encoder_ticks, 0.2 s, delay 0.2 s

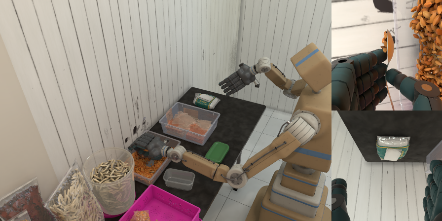R joints 26 44 134 33 -98 -56, 576 -304 966, 77 0 -64, 0 100 0, 156, tips 0 -96 181, 43 93 184, 14 93 184, -14 93 184, -43 93 184. L joints 34 28 67 11 -16 9, 850 427 865, 99 9 -13, -13 10 -99, 0, tips 0 11 178, 43 -10 183, 14 -10 183, -14 -10 183, -43 -10 183. Torso joints 390. Camera -29 1410 2031, 45 -68 -58, -85 -52 -6
2348,2547,3569,2425,936,1411,156,0,-96,181,43,93,184,14,93,184,-14,93,184,-43,93,184,2439,2368,2805,2177,1868,2151,0,0,11,178,43,-10,183,14,-10,183,-14,-10,183,-43,-10,183,390

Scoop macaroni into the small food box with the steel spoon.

2348,2546,3569,2424,936,1410,156,0,-96,181,43,93,184,14,93,184,-14,93,184,-43,93,184,2404,2367,2888,1888,1873,2481,0,0,-9,168,43,-2,179,14,0,179,-14,0,179,-43,0,179,390
